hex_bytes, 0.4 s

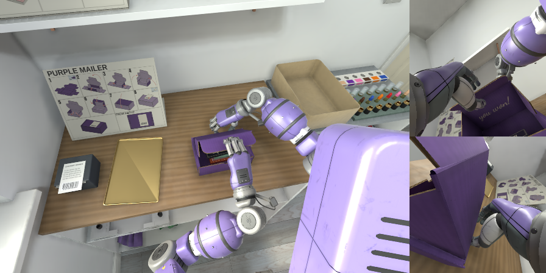R 81 686 510, -3 98 17, -99 -1 -16, 42, tips 15 21 124, 21 77 125, 4 80 125, -12 82 122. L 94 563 348, -20 41 89, 9 91 -40, 36, tips 15 -23 124, 21 -75 125, 4 -73 126, -12 -73 121. Base. Camera 1548, 0 82 57, 100 0 0

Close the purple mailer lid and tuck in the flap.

8008008008008008005117FE7C77F880387C7FA80083A7FB80084680180A8347D573E8067FF9EE8008008007FF80D806800800800800800800800800800
